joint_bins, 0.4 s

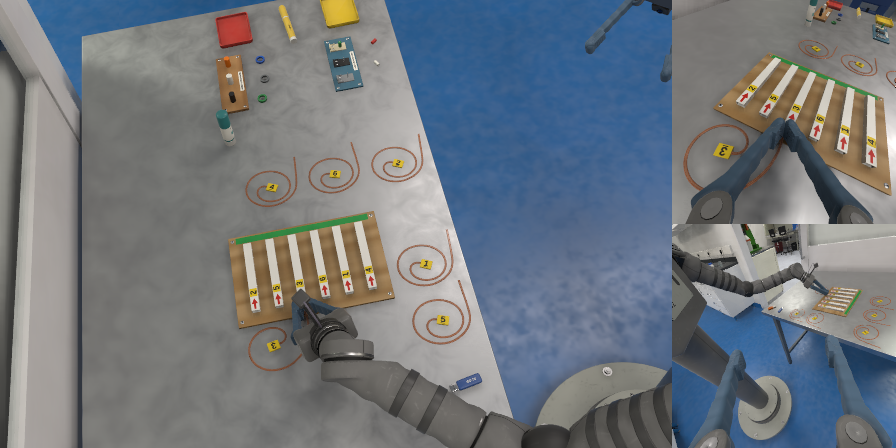R joints -6 49 35 122 -97 116 -82, 349 -306 286, 16 89 -43, 98 -21 -6, 124. L joints 36 24 -18 67 -137 64 -57, 755 243 25, 63 -48 -61, -60 -80 1, 0. Camera 340 752 1326, 28 -45 -85, -91 -42 -8

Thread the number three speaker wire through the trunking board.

128 128 128 128 128 128 128 255 128 128 128 128 128 128 128 58
